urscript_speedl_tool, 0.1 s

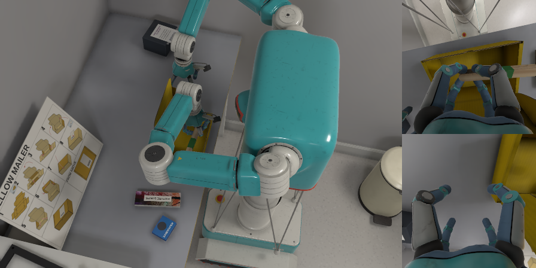R -42 1356 1041, 0 100 0, -82 0 -57, 86, tips 0 -49 123, 50 0 123, 0 50 123, -50 0 123. L 12 1366 837, 15 99 -4, 35 -9 -93, 24, tips 0 16 122, 13 0 122, 0 -22 122, -22 0 123. Base. Camera 2283, 1 86 51, 100 -2 0

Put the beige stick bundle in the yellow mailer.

speedl(in_tool([0.000, 0.000, 0.000, 0.00, 0.00, 0.00]), a=5) # right
rq_move(81) # right
set_thumb([0.000, 0.000, 0.000]) # right
set_index([0.000, 0.000, 0.000]) # right
set_middle([0.000, 0.000, 0.000]) # right
set_ring([0.000, 0.000, 0.000]) # right
speedl(in_tool([0.053, -0.137, -0.002, -0.10, 0.13, -0.25]), a=5) # left
rq_move(235) # left
set_thumb([0.000, 0.000, 0.000]) # left
set_index([0.000, 0.000, 0.000]) # left
set_middle([0.000, 0.000, 0.000]) # left
set_ring([0.000, 0.000, 0.000]) # left
set_base([0.000, 0.000, 0.00])
